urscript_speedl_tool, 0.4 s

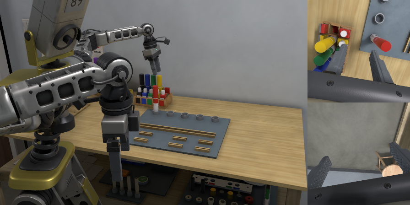R -87 397 629, 0 100 0, 6 0 100, 110. L -3 490 1588, 20 98 -7, -36 1 -93, 43. Base. Camera 1524, -1 38 92, 100 4 0

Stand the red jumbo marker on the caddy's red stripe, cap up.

speedl(in_tool([0.000, 0.000, 0.000, 0.00, 0.00, 0.00]), a=5) # right
rq_move(0) # right
speedl(in_tool([0.024, 0.137, 0.042, 0.00, -0.41, 0.00]), a=5) # left
rq_move(156) # left
set_base([0.000, 0.000, 0.000])
